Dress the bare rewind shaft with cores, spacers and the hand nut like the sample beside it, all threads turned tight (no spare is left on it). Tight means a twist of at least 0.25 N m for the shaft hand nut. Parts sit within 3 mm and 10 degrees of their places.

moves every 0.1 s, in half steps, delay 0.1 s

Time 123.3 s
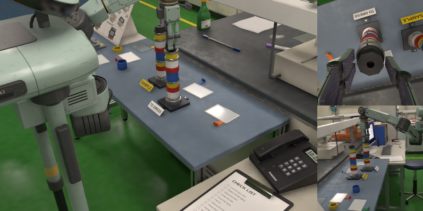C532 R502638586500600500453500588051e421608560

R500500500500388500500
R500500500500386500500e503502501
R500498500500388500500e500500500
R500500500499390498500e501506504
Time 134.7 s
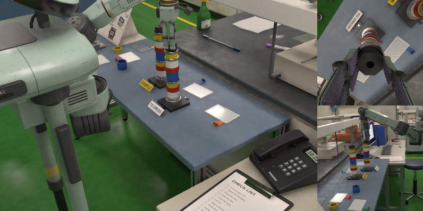C532 R502639586500600500549500587040e423615564

R499500498500612500500e500498500
R499500498500614500500e499492496
R499500498500614500500
R499500498500614500500e500498500
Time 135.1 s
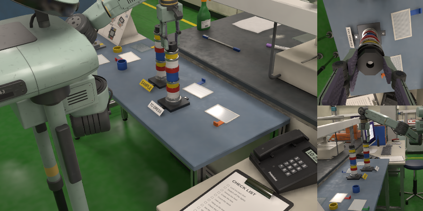C532 R502639586500600500594500533040e422614563

R499500498501612502500e500498500
R499500498501612502500e503500501
R500500500501614502500e502500499
R500500500498592501500
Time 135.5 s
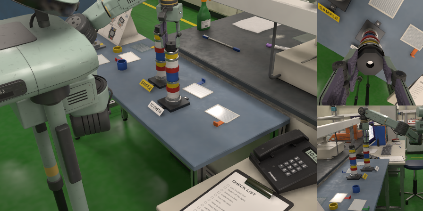C532 R502639586500600500582500442040e422614564

R500500500500552500500
R499500498500524500500
hold
R499500498500502500500
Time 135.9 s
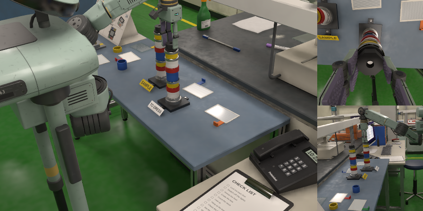C532 R502639586500600500557500418040e423616564

hold
hold
R500500500500500500511
hold
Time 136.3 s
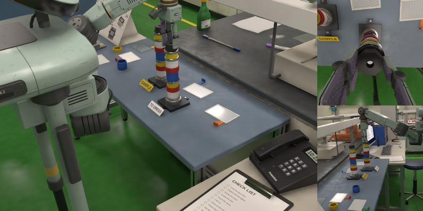C532 R502639586500600500556500417042e423616564

hold
hold
R500500500500474500500
R500500500500430500500
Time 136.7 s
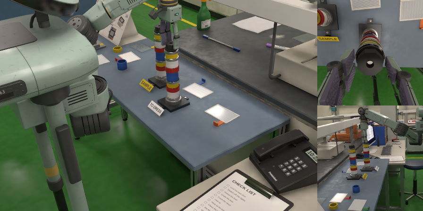C532 R502639586500600500558500418051e423616564

R500500500500400500500e492466484
R500500500500388500500
R500500500500386500500
R500500500499386498500e495490493
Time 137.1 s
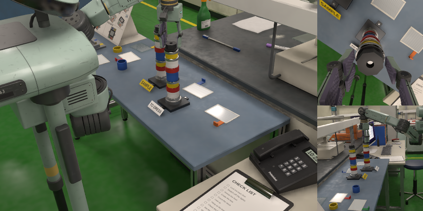C532 R502639586500600500598500478051e421610561

R500500500499388498500e501504502
R500500500500388500500e501506504
R500500500500388500500e501502502
R500500500500390500500e500500500
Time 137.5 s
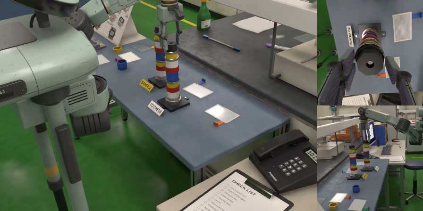C532 R502639586500600500582500557051e421609561

R500500500499388498500e499498498
R500500500499388498500e500500500
R500500500500386500500e500502500
R500500500500386500500e501502502
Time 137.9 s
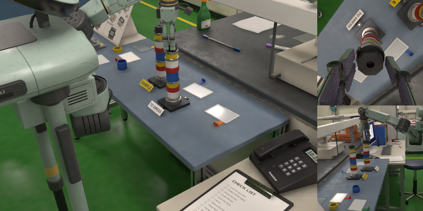C532 R502639586500600500512500599051e421609561

R500500500500388500500e500500500
R500500500500388500500e500500500
R500500500500388500500e500500500
R500500500499388498500e500500500
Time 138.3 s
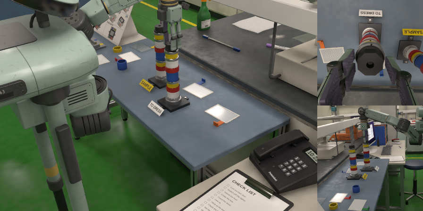C532 R502639586500600500434500575051e421609561

R499500498499390498500e497500499
R499500498500386500500e500500500
R500498500500390500500e502498499
R500500500500388500500e500500500
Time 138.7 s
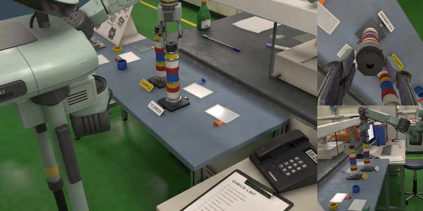C532 R502639586500600500400500502051e421609561

R498500501500390500500e500500500
R500500500500388500500e503500501
R500500500499386498500e499496498
R500500500499388498500e499496498
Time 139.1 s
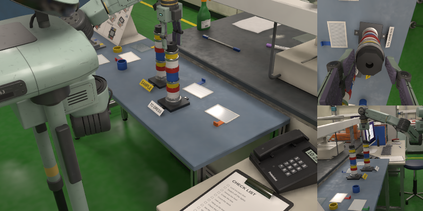C532 R502639586500600500432500427051e421609561

R500500500500412500500
R500500500500444500500e499496498
R500500500500476500500
hold
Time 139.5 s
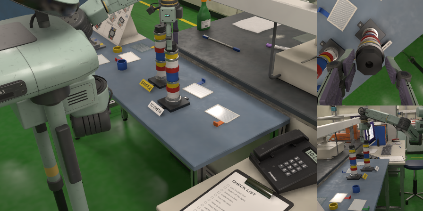C532 R502639586500600500481500402051e421608560

hold
R500500500500500500486
hold
hold
hold
